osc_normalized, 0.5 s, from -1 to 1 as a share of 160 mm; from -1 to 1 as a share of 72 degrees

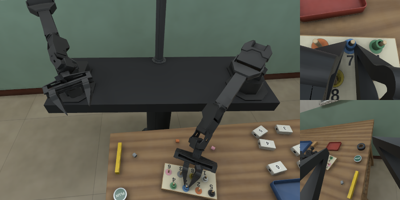R 430 -285 1107, 85 43 -29, 44 -90 -6, 66. L 564 69 837, 62 -27 -73, -41 -91 -1, 13. Camera 791 -69 1525, -68 1 -73, 1 100 0

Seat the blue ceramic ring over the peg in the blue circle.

[0.000, 0.000, 0.000, 0.000, 0.000, 0.000, -1.00, 0.003, -0.004, -0.007, -0.003, -0.001, 0.000, 0.20]
